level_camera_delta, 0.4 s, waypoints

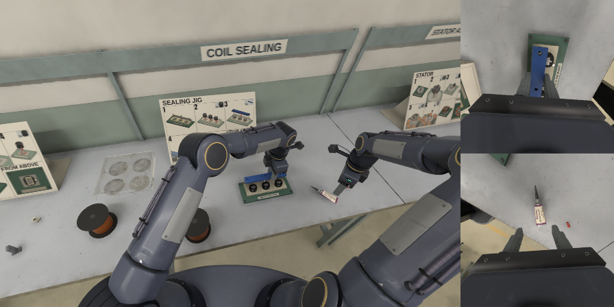R 412 635 392, 0 100 0, 60 0 80, 60. L 172 666 468, 0 100 -1, 22 -1 -98, 26. Base. Head 0 49. Camera 742, 0 75 66, 100 0 0

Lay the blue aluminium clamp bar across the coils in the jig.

R500500500500500500500 L500502501500500500493 E499500
